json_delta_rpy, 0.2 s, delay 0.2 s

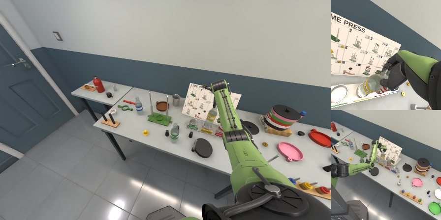R 580 -541 275, 0 0 -100, 35 -93 0, 20, tips 16 29 124, 24 63 125, 5 64 125, -10 43 56. Base. Camera 131 -25 783, 69 -22 -69, -30 -95 0

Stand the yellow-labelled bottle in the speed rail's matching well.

{"arm": {"position": {"x": -0.8, "y": 0.7, "z": -16.3}, "rotation": {"roll": 0.0, "pitch": 0.0, "yaw": 0.2}, "grip": 0.05}}
